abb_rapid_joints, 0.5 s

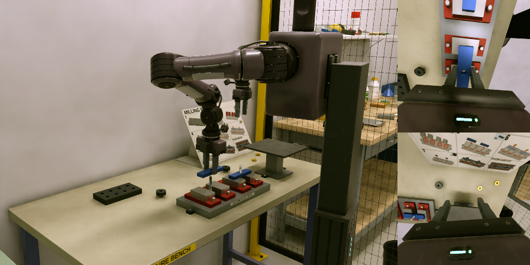R joints 117 68 -127 99 -77 8 119, 459 -395 1108, 0 0 -100, 0 -100 0, 66. L joints 86 32 -114 119 -68 -15 74, 336 98 990, 0 -1 -100, -98 18 0, 30. Torso joints 906. Base. Camera -382 1336 1500, 51 -82 -25, -85 -53 1
T_ROB_R: MoveAbsJ [116.7,67.6,-126.6,99.0,-76.5,7.8,119.0], vmax, fine, tool0;
T_ROB_R: g_MoveTo 65.6;
T_ROB_L: MoveAbsJ [86.1,31.7,-114.3,118.5,-67.6,-15.4,73.9], vmax, fine, tool0;
T_ROB_L: g_MoveTo 29.9;
Set_torso [906.1];
Set_base [0.0,0.0,0.0];

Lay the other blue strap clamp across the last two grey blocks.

T_ROB_R: MoveAbsJ [116.7,67.6,-126.6,99.1,-76.5,7.8,119.0], vmax, fine, tool0;
T_ROB_L: MoveAbsJ [84.8,31.2,-114.9,117.0,-66.5,-16.5,72.8], vmax, fine, tool0;
T_ROB_L: g_MoveTo 0.0;
Set_base [-0.1,0.0,0.0];
